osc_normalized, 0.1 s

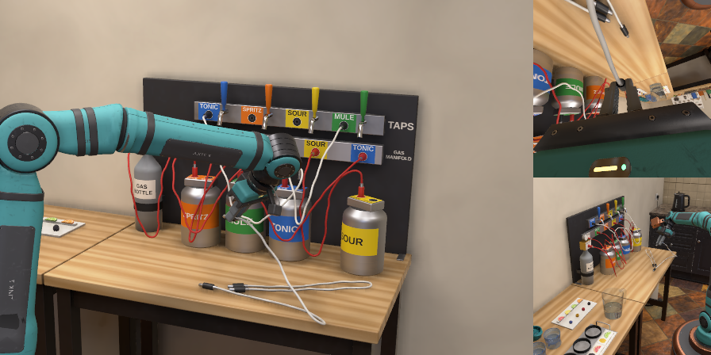R 422 -445 986, 42 49 -76, -77 64 -1, 14. Camera -1216 -551 1493, 97 2 -24, 2 -100 3

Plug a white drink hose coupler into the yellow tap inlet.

[0.053, -0.031, 0.131, -0.014, 0.003, -0.104, 0.99]
